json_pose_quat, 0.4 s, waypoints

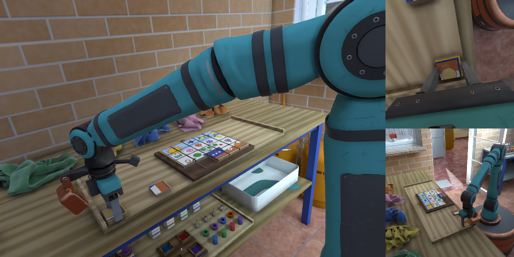R 547 315 31, 0 0 -100, -100 -6 0, 53. Camera -20 380 457, 79 -49 -37, -55 -83 -9
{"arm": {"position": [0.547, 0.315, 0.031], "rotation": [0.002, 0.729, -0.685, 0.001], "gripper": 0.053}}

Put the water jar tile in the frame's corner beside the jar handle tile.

{"arm": {"position": [0.548, 0.310, 0.058], "rotation": [-0.002, 0.733, -0.680, -0.001], "gripper": 0.043}}
